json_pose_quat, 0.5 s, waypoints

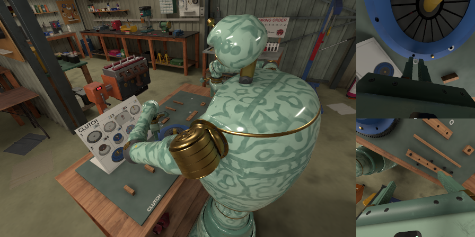R 344 -350 210, 0 0 -100, 78 -63 0, 110. L 491 44 86, 0 0 -100, -86 52 0, 14. Base. Camera -131 458 750, 58 -56 -59, -73 -67 -7
{"right": {"position": [0.344, -0.350, 0.210], "rotation": [0.000, -0.902, -0.432, -0.001], "gripper": 0.110}, "left": {"position": [0.491, 0.044, 0.086], "rotation": [0.001, -0.491, 0.871, 0.001], "gripper": 0.014}, "base": [0.000, 0.000, 0.000]}

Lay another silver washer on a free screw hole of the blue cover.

{"left": {"position": [0.496, 0.040, 0.075], "rotation": [0.002, -0.473, 0.881, -0.004], "gripper": 0.009}}
